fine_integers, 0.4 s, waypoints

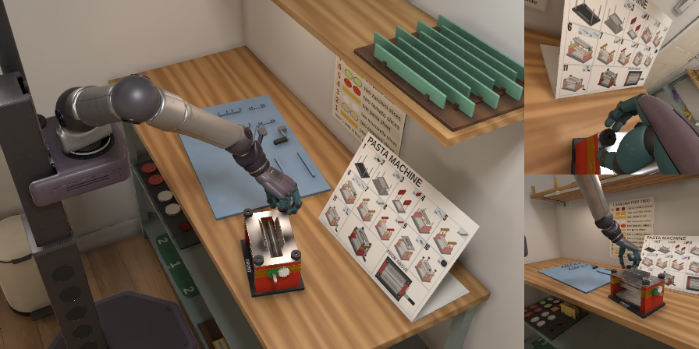R 478 -303 135, 0 -1 -100, 68 -74 1, 34, tips 15 23 125, 23 71 125, 6 72 125, -10 40 66, -21 39 59. Base. Camera -104 -1370 1290, 34 68 -65, 89 -45 -1
47846,-30314,13468,29198,11384,-16,3369,1476,2266,12471,2324,7117,12530,615,7153,12547,-974,4021,6586,-2104,3915,5936,0,0,0

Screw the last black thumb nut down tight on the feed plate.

47964,-30375,13456,29365,10984,19,1092,1476,3566,12471,2324,6017,12530,615,5953,12547,-983,4038,6554,-2079,3917,5939,2,10,-3
